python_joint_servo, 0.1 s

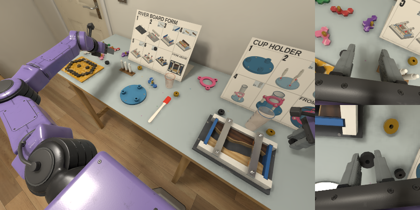R joints 109 46 67 85 73 99 -99, 570 -265 66, 0 0 -100, 97 24 0, 28. L joints 115 91 67 75 77 47 -13, 561 703 123, 74 21 -64, 28 -96 0, 48. Torso joints 686. Base. Head 34 52. Camera 113 43 545, 51 35 -78, 56 -83 0
right.servo_j([1.899, 0.803, 1.176, 1.485, 1.282, 1.729, -1.720])
right.gripper.move(0.028)
left.servo_j([2.003, 1.593, 1.163, 1.305, 1.352, 0.827, -0.228])
left.gripper.move(0.048)
torso.move(0.686)
base.move(0.000, 0.000, 0.000)
head.move(0.600, 0.900)

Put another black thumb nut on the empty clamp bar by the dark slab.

right.servo_j([1.899, 0.802, 1.176, 1.484, 1.282, 1.730, -1.721])
right.gripper.move(0.018)
left.servo_j([1.902, 1.457, 1.083, 1.036, 1.594, 0.669, -0.285])
